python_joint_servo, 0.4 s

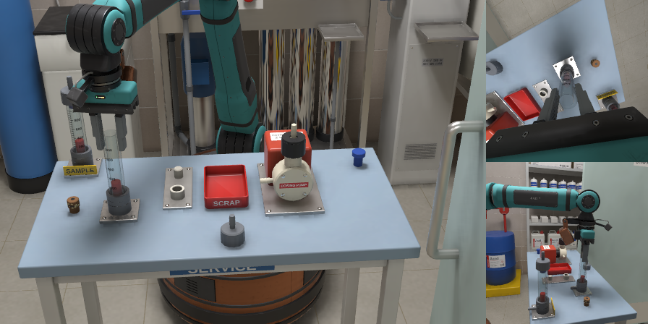R joints 33 13 77 0 89 168, 681 -409 1020, 0 0 -100, -37 -93 0, 31. Camera 1802 -422 1610, -84 20 -50, 24 97 -2
arm.servo_j([0.578, 0.225, 1.345, -0.002, 1.557, 2.938])
arm.gripper.move(0.031)

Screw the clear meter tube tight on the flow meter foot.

arm.servo_j([0.575, 0.225, 1.345, -0.012, 1.552, 2.337])
arm.gripper.move(0.041)
